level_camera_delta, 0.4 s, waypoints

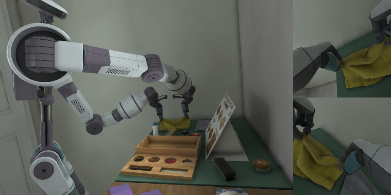R 250 401 1458, 2 100 1, 8 -1 100, 0, tips 22 47 151, 25 67 152, 9 56 78. L 58 402 1479, 6 100 0, -14 1 -99, 0, tips 22 -63 151, 23 -84 154, 9 -56 79. Base. Camera 475, -2 15 99, 99 13 0

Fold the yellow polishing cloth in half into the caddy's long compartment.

R501440499500500500500t500504499i500496499m500500500 L493442500500500500501t500495498i501506499m500500500 B500500500
